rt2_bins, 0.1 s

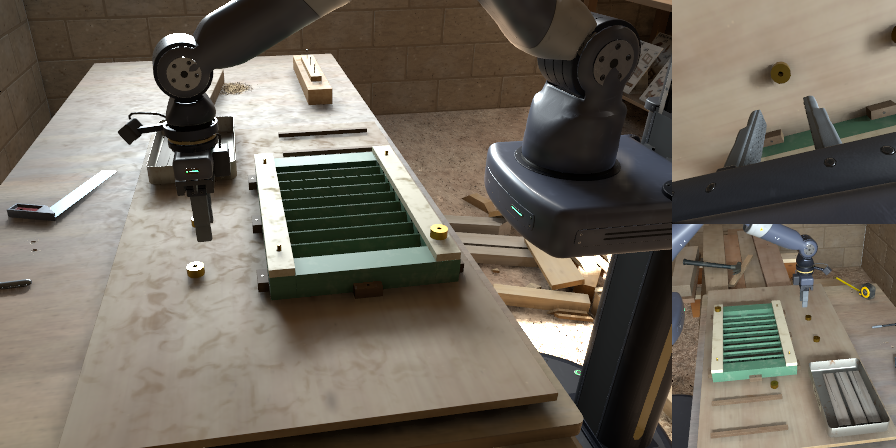R 642 79 114, -1 0 -100, 1 -100 0, 42. Base. Camera 564 835 520, -13 -87 -48, -99 15 0

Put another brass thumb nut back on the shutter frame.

0 132 128 117 129 128 152 158 128 128 128
